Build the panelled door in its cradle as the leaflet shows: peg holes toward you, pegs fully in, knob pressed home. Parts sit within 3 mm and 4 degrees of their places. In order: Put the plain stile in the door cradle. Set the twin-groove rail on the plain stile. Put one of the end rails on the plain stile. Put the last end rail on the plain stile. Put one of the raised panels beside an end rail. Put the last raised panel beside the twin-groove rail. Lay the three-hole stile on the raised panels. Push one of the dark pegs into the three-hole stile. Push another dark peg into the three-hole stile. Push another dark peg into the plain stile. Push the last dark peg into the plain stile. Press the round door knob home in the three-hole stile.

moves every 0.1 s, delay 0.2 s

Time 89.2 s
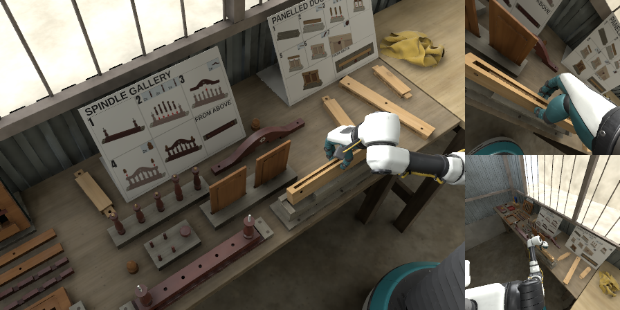C555 R572729413512599489447515583019t515528624i523561625m506562625r490543556l478542551e655703390

R503500496506500505500
R504500495507500505500
R504500495507500505500
R504500496506500505500
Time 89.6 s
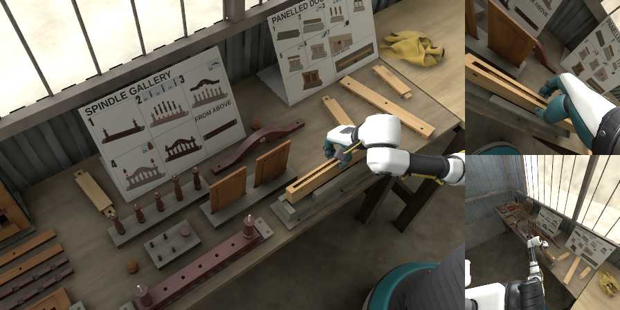C555 R572730413507600495446508584019t515528624i523561625m506562625r490543556l478542551e658705387

R504500496506500505500
R504500495506500506500
R505500495506500506500
R506500497505500504500
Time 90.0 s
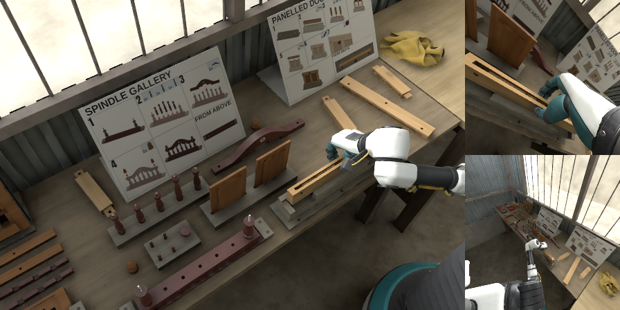C555 R572730412500600504446497584019t515528624i523561625m506562625r490543556l478542551e663707383

R506500500504500502500
R504502500
R502503499501500499500
R501503498
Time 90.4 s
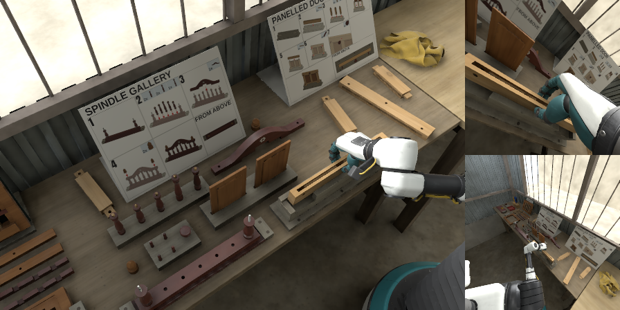C555 R574731412495599510447489584019t515528624i523561625m506562625r490543556l478542551e667708382

R501503498
R501503498
R501504499
R502503499
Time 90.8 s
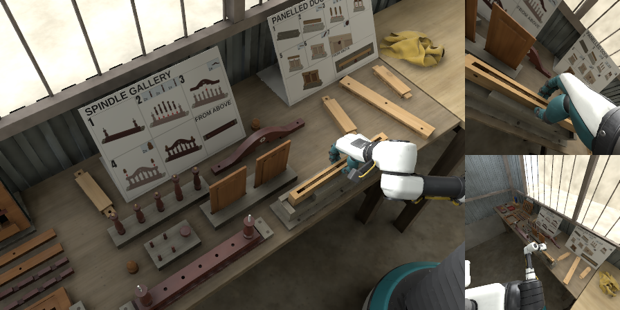C555 R574733412496599511446489584019t515528624i523561625m506562625r490543556l478542551e667708381

R502503499
R502502498
R502502498500501499500
hold
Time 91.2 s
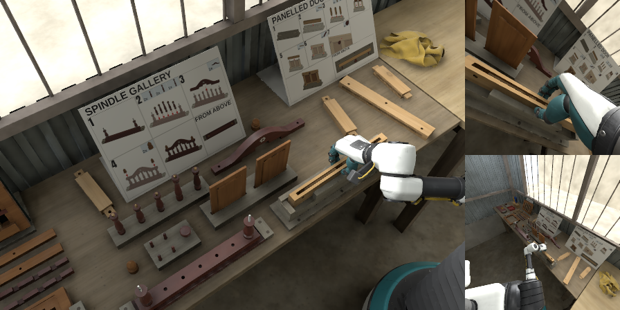C555 R574734412496599511446488584019t515528624i523562625m506562625r490543556l478542551e667708382

R502502498500500499500
hold
hold
R502497499
R502493499
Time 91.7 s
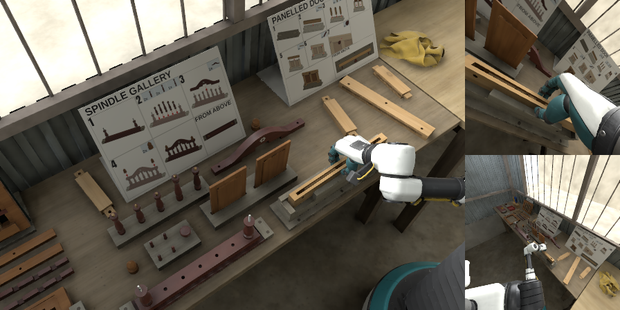C555 R574734412496599511447488584019t515528624i523562625m506563625r490543556l478542551e667708381

R502491499
R501489498
hold
hold
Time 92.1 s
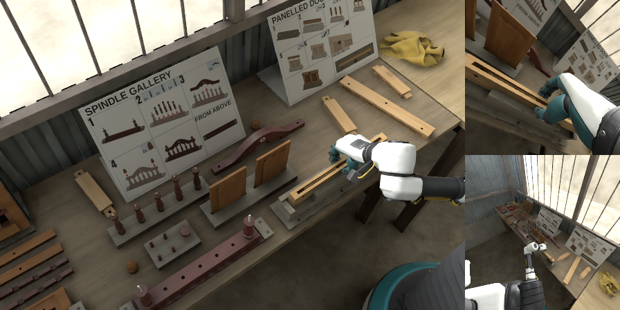C555 R574733412497599511447489584019t515528624i523562625m506563625r490543556l478542551e667708381

hold
hold
hold
R500497499499500499500
R499497500496500498500
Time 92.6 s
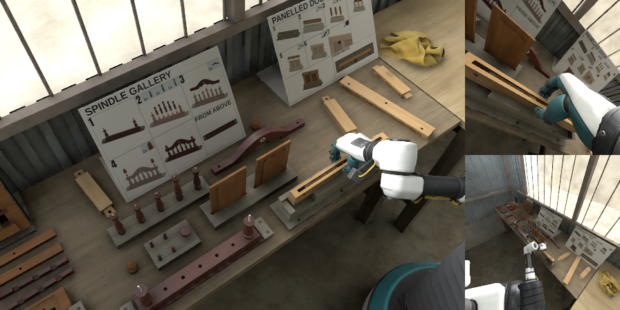C555 R574731412497599511447489584019t515528624i523562625m506563625r490543556l478542551e666708381

R499498500496500498500
R500501500497500499500
R501503499
R501504499
